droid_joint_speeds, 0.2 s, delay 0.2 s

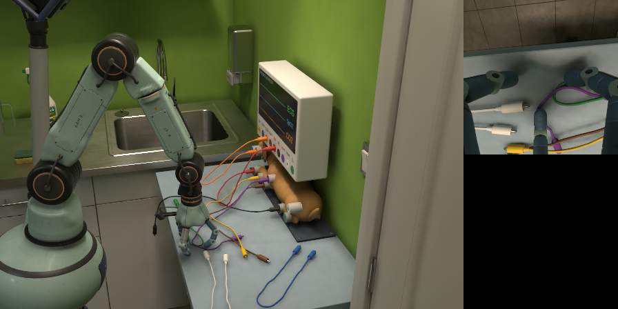R joints 14 18 132 4 23 -72, 328 -86 15, 0 0 -100, 58 82 -1, 60, tips 0 -38 139, 33 19 140, -33 19 139. Torso joints 282. Camera 130 -1302 887, 23 88 -43, 97 -25 -1

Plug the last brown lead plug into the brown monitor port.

[-0.01, -0.05, 0.01, -0.01, 0.04, 0.01, 0.58, 0.000, 0.000, 0.000, 0.000, 0.000, 0.000, 0.000, 0.000, 0.000, 0.000]
